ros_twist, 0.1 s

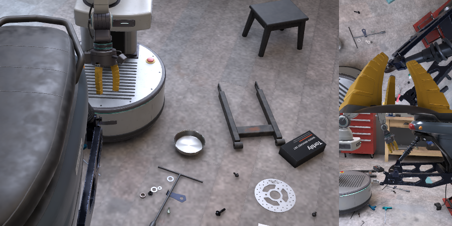R 512 59 566, 42 4 -90, 85 -37 38, 51. Camera 1754 232 1654, -72 3 -69, 0 100 5

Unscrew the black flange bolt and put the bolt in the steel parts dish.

twist: {linear: {x: 0.020, y: 0.038, z: -0.037}, angular: {x: 0.28, y: -0.11, z: -0.44}}
gripper: {position: 0.050}
